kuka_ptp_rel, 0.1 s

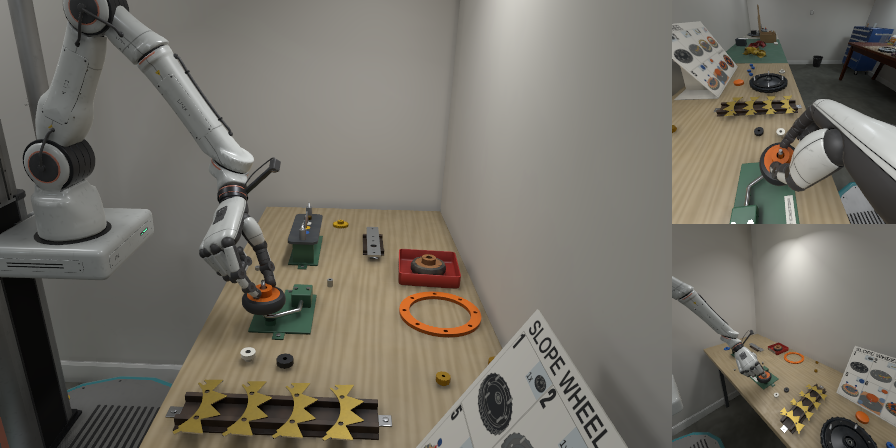R joints 3 18 128 -88 56 165, 560 -203 916, 49 -20 -85, -38 -93 0, 16, tips 23 41 176, 21 93 178, 9 64 88, -15 61 79, -31 60 72. Torso joints 529. Base. Camera 744 -1102 1403, -3 93 -36, 100 4 1

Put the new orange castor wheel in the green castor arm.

PTP_REL {A1 -0.01, A2 -0.22, A3 0.08, A4 0.12, A5 0.05, A6 -0.20}
GRIP(17.1)
